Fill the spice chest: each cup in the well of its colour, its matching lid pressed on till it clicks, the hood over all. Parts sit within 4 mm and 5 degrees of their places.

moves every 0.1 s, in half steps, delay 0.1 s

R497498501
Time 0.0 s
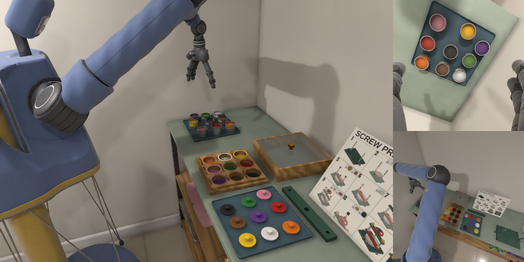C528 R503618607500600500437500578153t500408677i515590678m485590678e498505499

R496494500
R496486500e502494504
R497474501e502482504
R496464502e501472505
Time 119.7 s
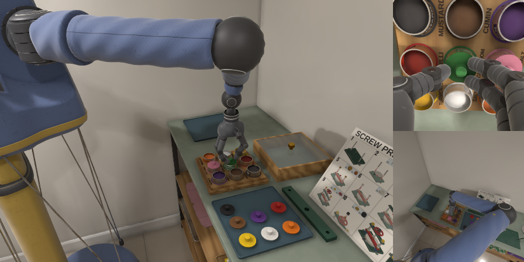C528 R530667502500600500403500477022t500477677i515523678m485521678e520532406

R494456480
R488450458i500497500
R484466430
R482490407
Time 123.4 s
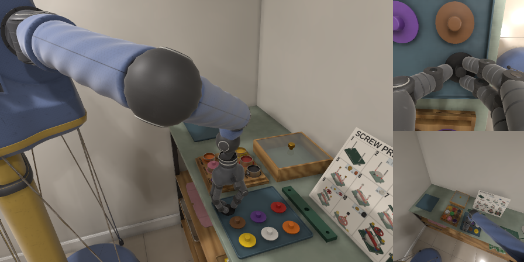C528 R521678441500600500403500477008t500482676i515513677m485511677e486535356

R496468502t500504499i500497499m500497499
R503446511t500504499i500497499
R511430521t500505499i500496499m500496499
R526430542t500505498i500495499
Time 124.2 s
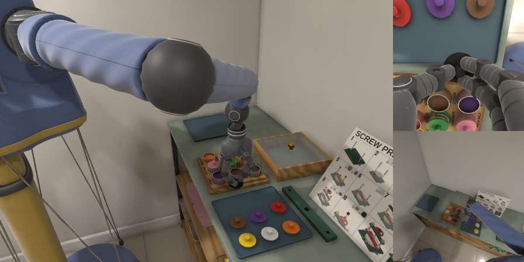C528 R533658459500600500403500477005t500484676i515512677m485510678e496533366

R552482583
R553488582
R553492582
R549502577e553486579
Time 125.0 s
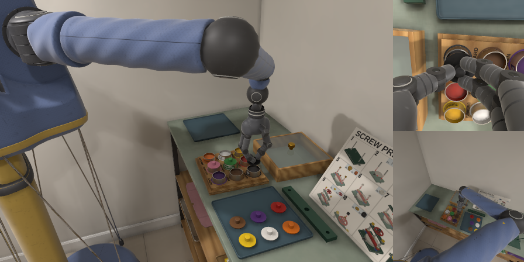C528 R552660488500600499403499477005t500484676i515511677m485510677e516531395

R497500501
hold
hold
R496506502
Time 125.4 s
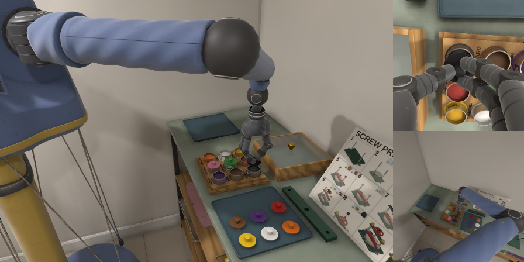C528 R552660488500600500403500477005t500484676i515511677m485510677e516531396

R497518501
R496526500
R496528500
R496522500
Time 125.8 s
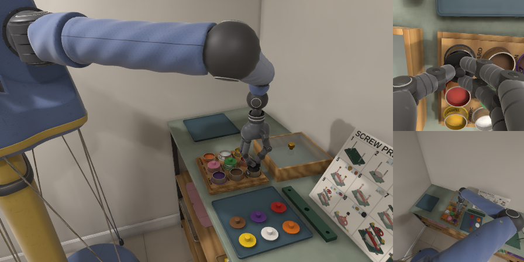C528 R552666488500600500403500477005t500484676i515511677m485510677e516533397

R497514501
R497510501
R497508501
R496512500
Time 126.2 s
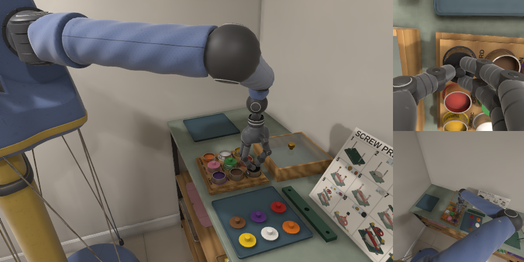C528 R552668488500600500403500477004t500484676i515511677m485510677e517534398

R497516498
R497516498
R497514498
R496506500
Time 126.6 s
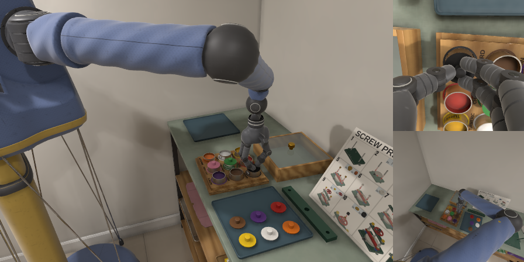C528 R552669488501600500403501477004t500484675i515511677m485510677e517535398

R496498500
R496496500
R496496500
hold
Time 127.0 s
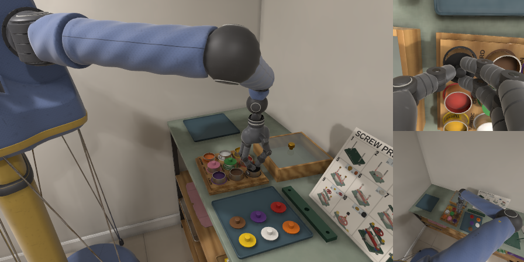C528 R552668488500600500403500477005t500484676i515512677m485510677e517535397

hold
Rt500503499i500498499m500497499
Rt500501500i500501500m500501500
Rt500499500i500502500m500502500
Rt500497500i500503500m500503500
Rt500496500i500504500m500504500
Rt500496500
hold
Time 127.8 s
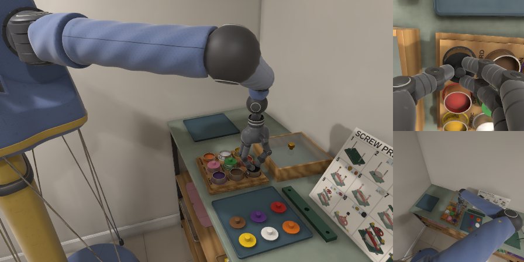C528 R552668488500600500403500477011t500481676i515515677m485514677e517535397

Rt500498500
Rt500498500
R497496501
R497488501
R497476501t500501500i500502500m500503500
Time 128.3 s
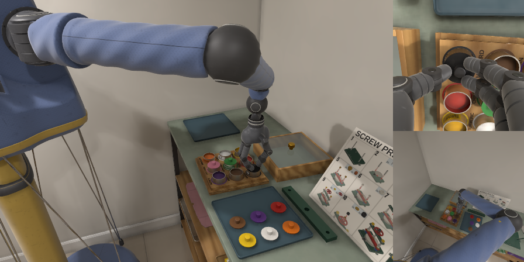C528 R552668488500600500403500477016t500478676i515517677m485515677e516534397

R499464490m500504500
R505452473t500501501i500503501e486480473
R512458449t500500501m500503501
R519480423
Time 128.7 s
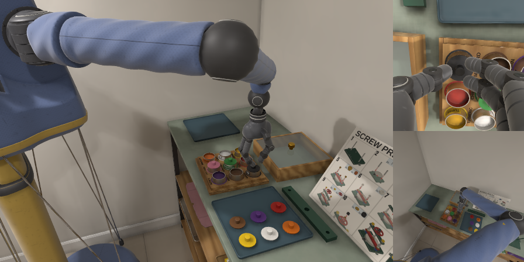C528 R554659482500600500403500477018t500479676i515519678m485519678e513531391

R525500405
R527508402
R526514403
R524516407
